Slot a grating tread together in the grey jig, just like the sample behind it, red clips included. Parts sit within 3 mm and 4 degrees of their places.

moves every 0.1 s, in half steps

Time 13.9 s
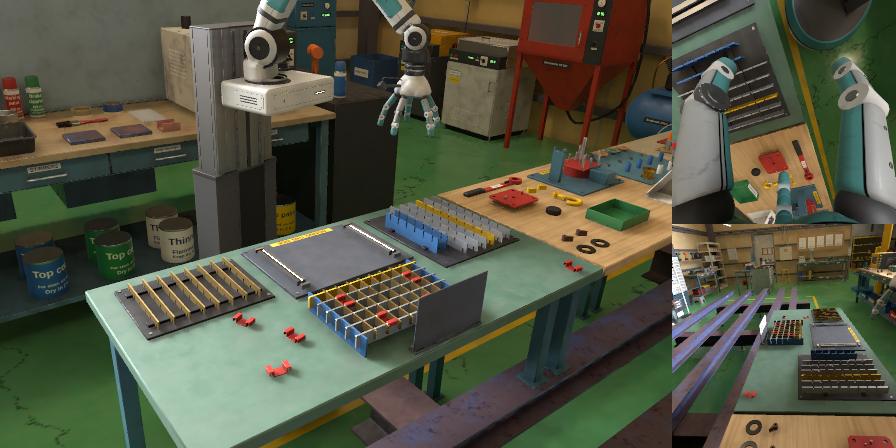C524 R557606678500600500559500581158t500410647i585472647m553573647r447573647l415472647e483476701

R496498499
Ri502499499l498499499
Ri510497495l490497495
Ri519494489l481494489
Ri518494489l482494489
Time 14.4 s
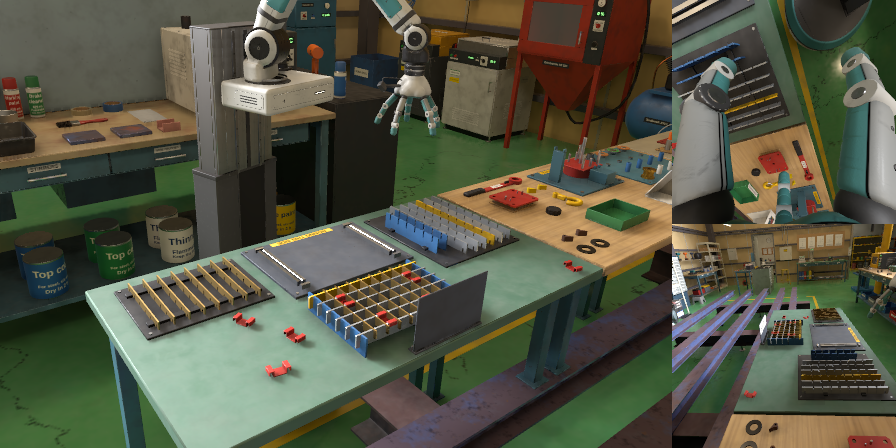C524 R557606678500600500559500581158t500410647i598468640m553573647r447573647l402468640e483476700

Ri516495489l484495489
Ri512496491l488496491
hold
hold
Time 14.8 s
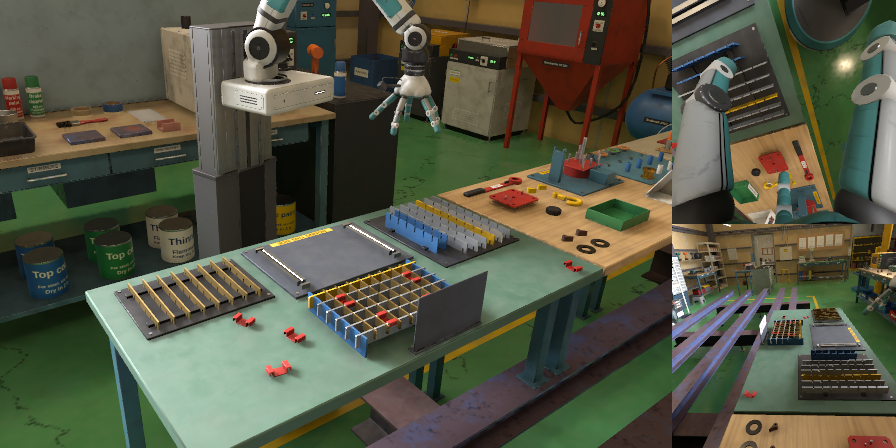C524 R557606678500600500559500581158t500410647i613463629m553573647r447573647l387463629e483476701

hold
R498500499t500504500m498497500r502497500
R498502499t500507500m496494500r504494500
Rt500510500m494492500r506492500
Rt500510500m494492500r506492500
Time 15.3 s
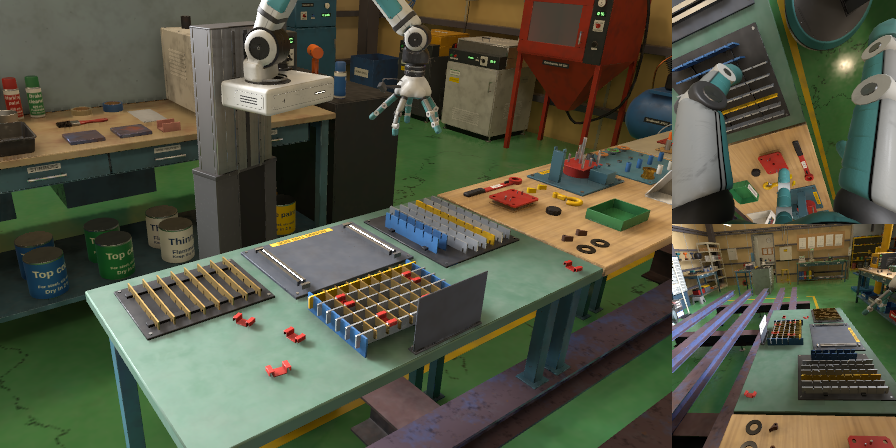C524 R558606678500600500559500581146t500419647i613463629m547565647r453565647l387463629e484476700

Rt500509500m494492500r506492500
Rt500507500m494492500r506492500
Rt500505500m494491500r506491500
Rt500505500m494491500r506491500
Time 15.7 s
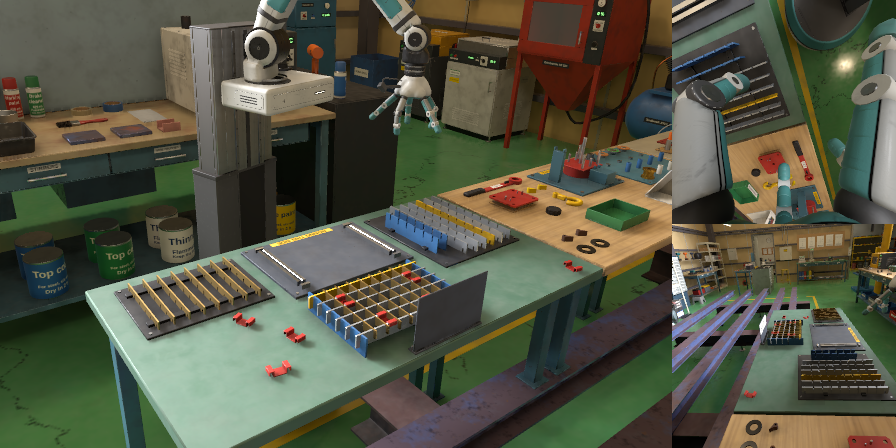C524 R557606678500600500559500581123t500428647i613463629m540555647r460555647l387463629e484476700

R494498500t500506500m494491500r506491500
R494496500t500507500m493491500r507491500
Rt500508500m493491500r507491500
R496498499t500508500m493491500r507491500
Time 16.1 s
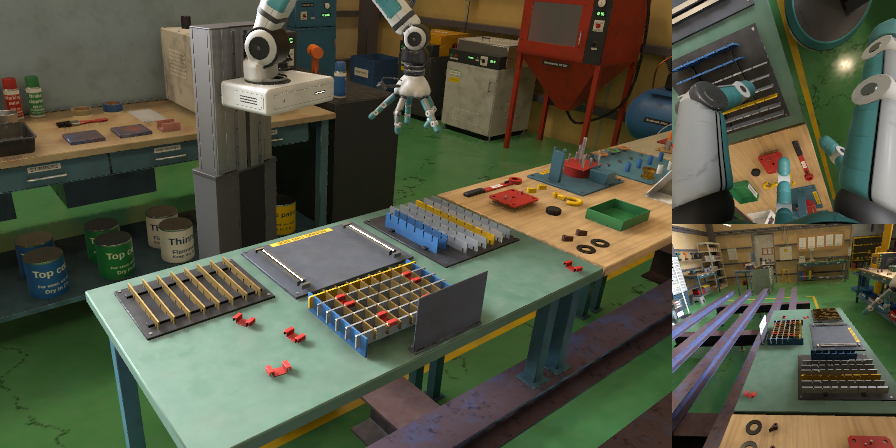C524 R557606678500600500559500581099t500437647i613463629m532544647r468544647l387463629e483476701

Rt500508500m493491500r507491500
Rt500508500m493491500r507491500
Rt500509500m493490500r507490500
Rt500510500m493490500r507490500 B501499498
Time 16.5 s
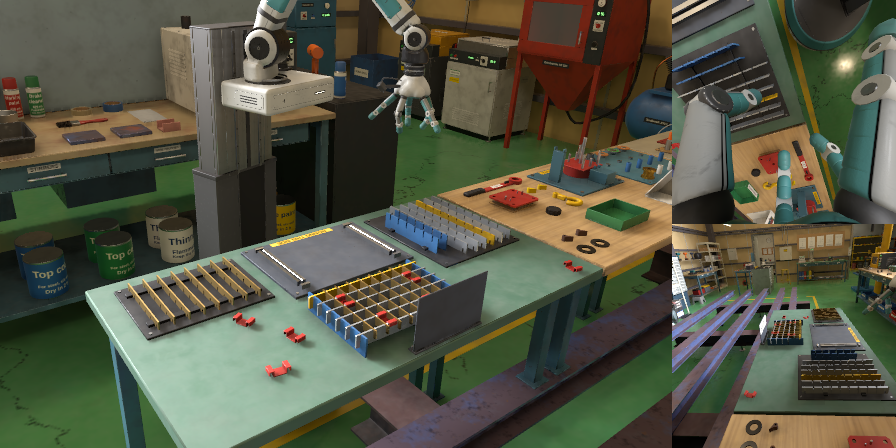C524 R557606678500600500559500581074t500448647i613463629m524533647r476533647l387463629e483476700

Rt500510500m493490500r507490500 B505496489
Rt500511500m493490500r507490500 B511489472
Rt500511499m493490499r507490499 B517482455
Rt500511499m493490499r507490499 B522476444
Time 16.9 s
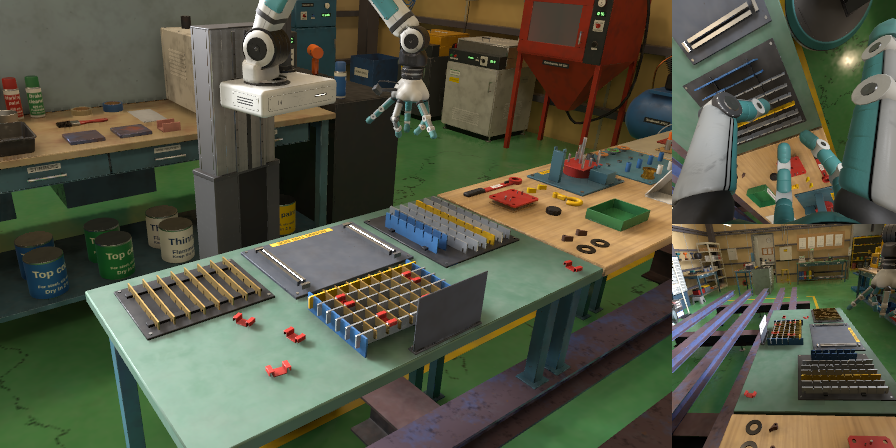C524 R553606658500600500567500574046t500462647i613463629m516522647r484522647l387463629e482476691

Rt500511500m493491500r507491500 B524474439
Rt500511500m497496500r503496500 B523475440
Rt500511501m497496500r503496500 B520479448
Rt500511500m498497500r502497500 B514485462
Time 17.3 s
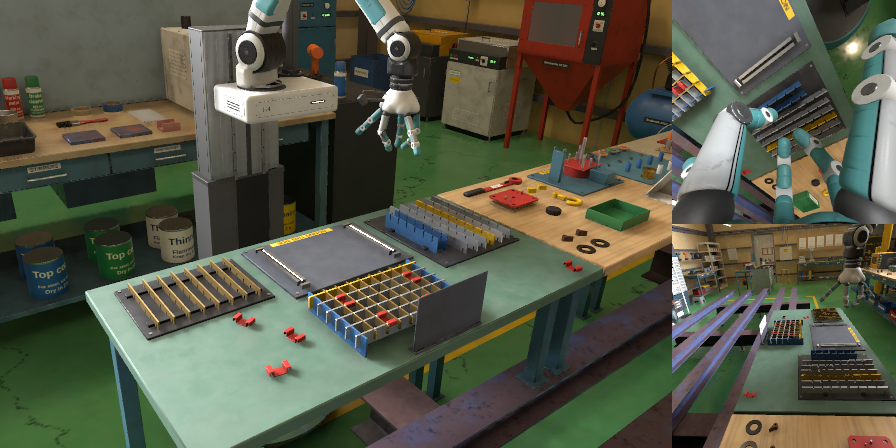C524 R542606625500600500579500562026t500475647i613463629m511515647r489515647l387463629e478476668

Rt500511500 B507492479
Rt500506497i499500501m495494497r505494497l501500501
Rt500501499i500500499m499499499r501499499l500500499
Rt500501499m499499499r501499499
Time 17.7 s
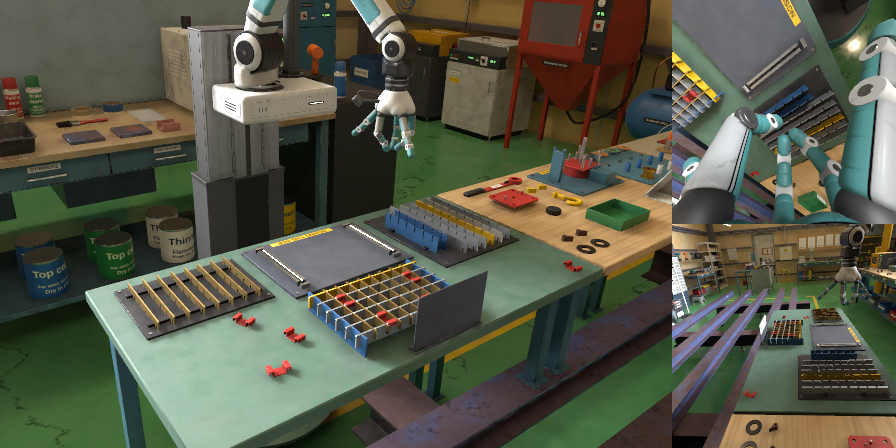C524 R540606622500600500580500560014t500483645i612463630m508511646r492511646l388463630e476476664

Rt500501501m501502501r499502501
Rm501501501r499501501
Rt500501501i502499498l498499498
hold
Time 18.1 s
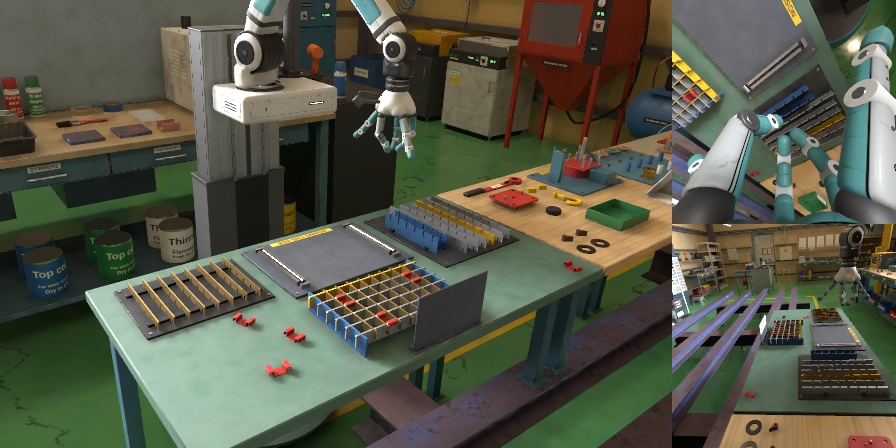C524 R540606621500600500580500560015t500484646i609464633m509513647r491513647l391464633e476476664

Ri502499498l498499498
Ri504499496l496499496
hold
R496502500
R496512500i503499498l497499498e500514500
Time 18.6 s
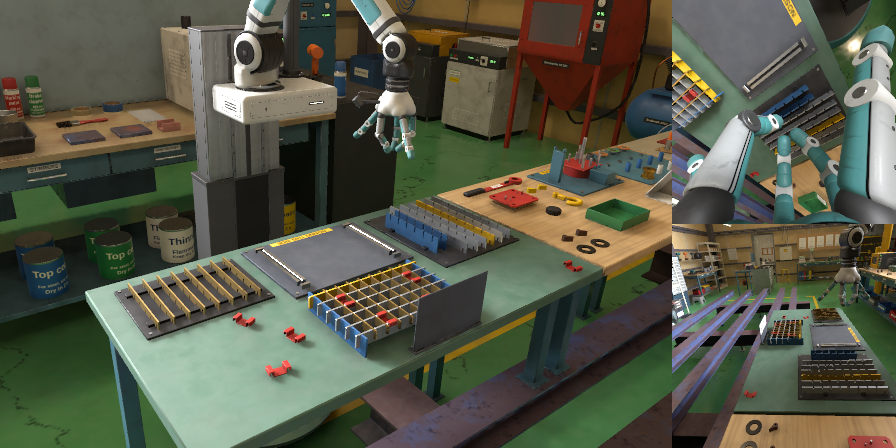C524 R540607621500600500580500560015t500484647i609464632m509513647r491513647l391464632e476476664

R496526500e500530500
R498538500i503499497l497499497e500540500
R498546500e504544498
R496548500e506544498
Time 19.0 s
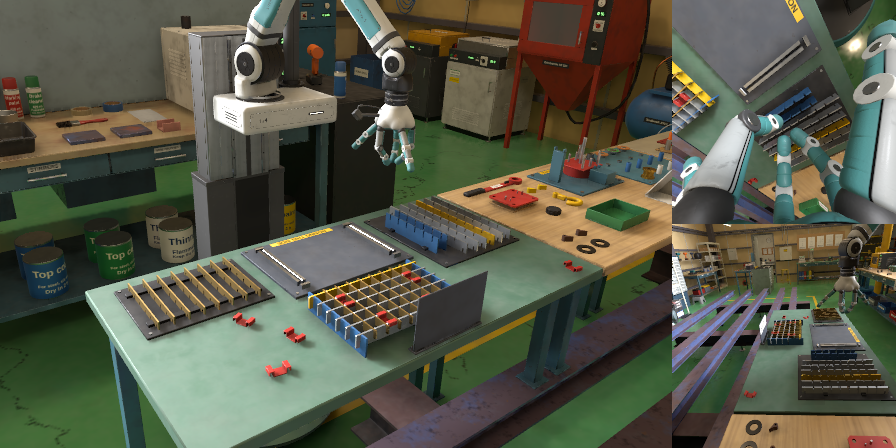C524 R540616621500600500580500560015t500484647i612463630m509513647r491513647l388463630e477484664

R496542500e502542498
R496538502e500540500
R498538502e500540500
R498538500e500540500
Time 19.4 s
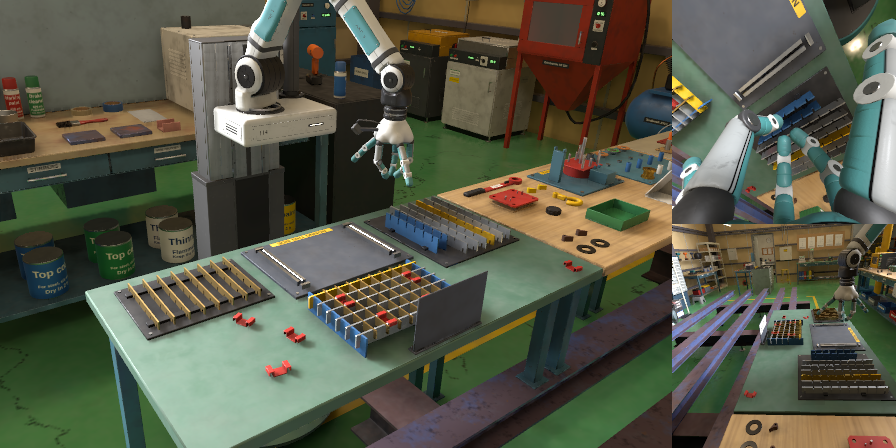C524 R540625622500600500580500560015t500484647i612463629m509513647r491513647l388463629e477493663

R498538500e500540500
R496536500e500540500
R496536500e500540500
R496538500e500540500
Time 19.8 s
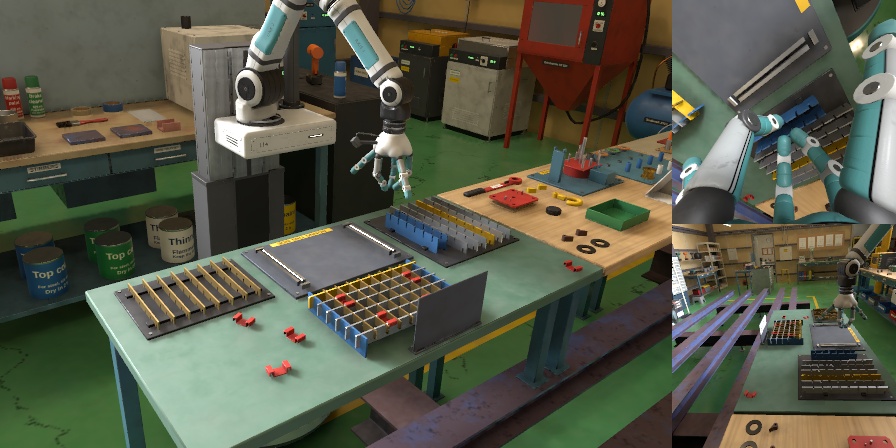C524 R540633621500600500580500560015t500484647i612463629m509513647r491513647l388463629e477502663

R498538500e500540500
R498534500e498540502
R498526500e494538504
R496514500e494524504
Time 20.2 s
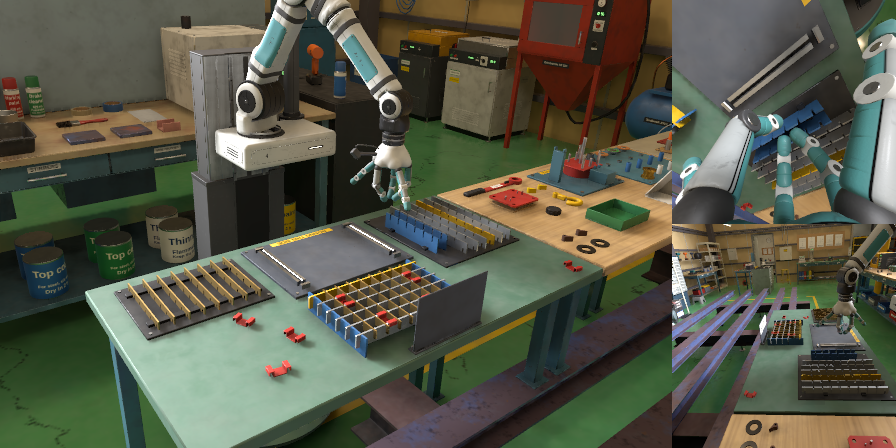C524 R540641621500600500580500560015t500484647i612463629m509513647r491513647l388463629e476511664

hold
hold
hold
hold
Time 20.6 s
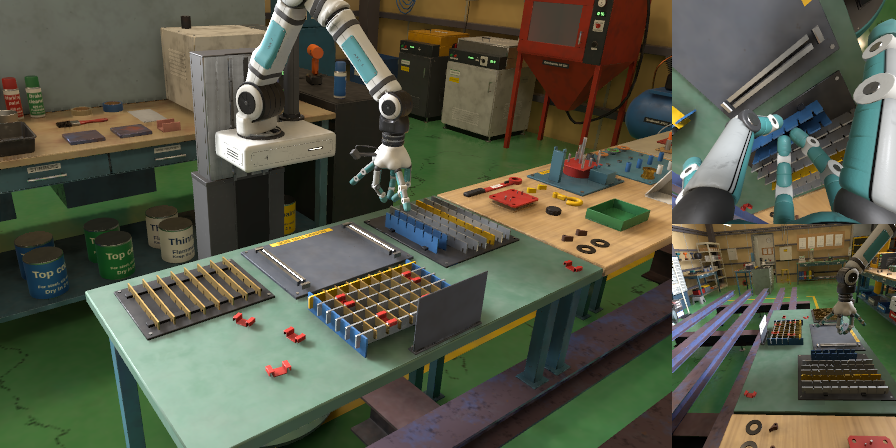C524 R540641621500600500580500560015t500484647i612463629m509513647r491513647l388463629e476512664

hold
R506508500
R520520497
R544532492
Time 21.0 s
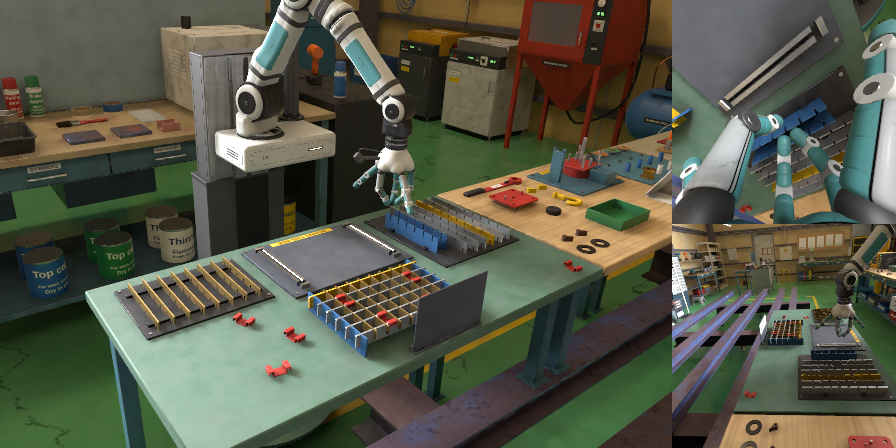C524 R544644621500600500580500560015t500484647i612463629m509513647r491513647l388463629e479513663

R562538490
R564542490
R554542490
R532532493
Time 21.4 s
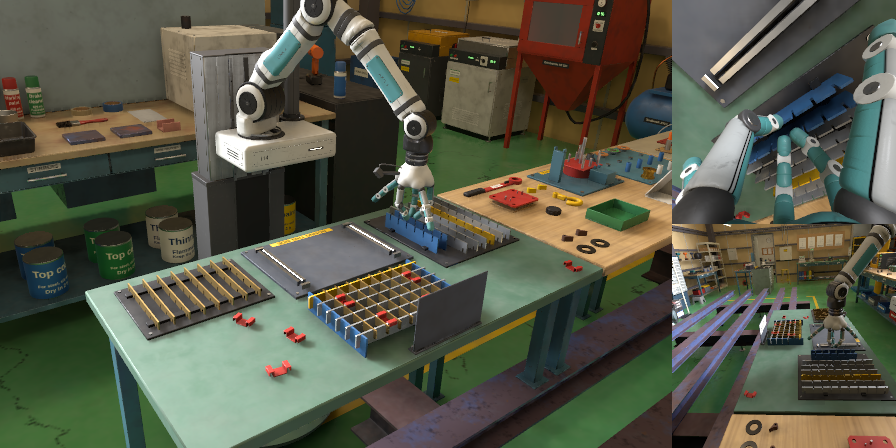C524 R557654618499600500580501560015t500484647i612463629m509513647r491513647l388463629e491522657

R512518498
R500508500
R498504500
R498502500
